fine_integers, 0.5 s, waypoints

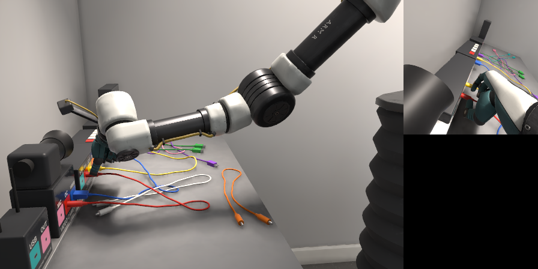R 412 -663 835, 25 -25 -93, -52 -85 9, 11, tips 17 29 106, 17 66 108, 7 44 68, -10 42 59, -22 40 54. Base. Camera 651 95 1132, -58 -77 -26, -80 60 0
41228,-66323,83511,28199,-7696,4718,1088,1677,2911,10570,1744,6582,10780,677,4417,6805,-1028,4180,5919,-2225,4022,5372,0,0,0

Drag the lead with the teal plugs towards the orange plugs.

39829,-65456,87441,28217,-7699,4731,1213,1779,2844,10674,1721,6650,10768,579,4397,7318,-992,3923,6524,-2169,3971,5800,-10,9,0
